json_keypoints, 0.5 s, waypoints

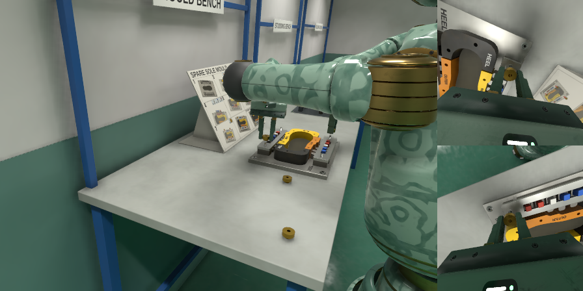R 414 -267 80, 0 0 -100, -25 97 0, 25. L 523 -23 78, 0 0 -100, 88 47 0, 25. Base. Camera -41 738 409, 67 -64 -37, -68 -73 3
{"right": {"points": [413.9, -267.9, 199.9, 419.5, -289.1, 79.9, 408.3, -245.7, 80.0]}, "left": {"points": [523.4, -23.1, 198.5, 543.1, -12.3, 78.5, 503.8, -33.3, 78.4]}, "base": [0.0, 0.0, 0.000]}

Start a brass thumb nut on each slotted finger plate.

{"right": {"points": [412.9, -267.4, 196.9, 415.6, -276.6, 76.9, 410.6, -257.2, 77.0]}, "left": {"points": [523.1, -22.9, 195.6, 538.6, -14.5, 75.7, 508.0, -30.7, 75.6]}, "base": [0.0, -0.1, 0.000]}
